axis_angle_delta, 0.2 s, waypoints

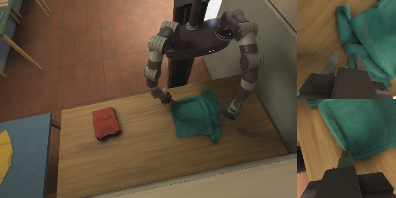R 280 -194 841, 16 60 -78, 96 -26 -1, 3. L 529 132 913, 15 -15 -98, -80 -60 -3, 49. Base. Camera 813 -404 2073, -44 1 -90, 18 98 -7

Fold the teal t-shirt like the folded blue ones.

right position: 0.0 0.0 0.0; rotation: 0.65 0.02 0.76 0.1; gripper: 0.0
left position: 2.3 -1.4 -1.6; rotation: -0.26 -0.22 0.94 8.5
base: 0.0 0.0 0.0
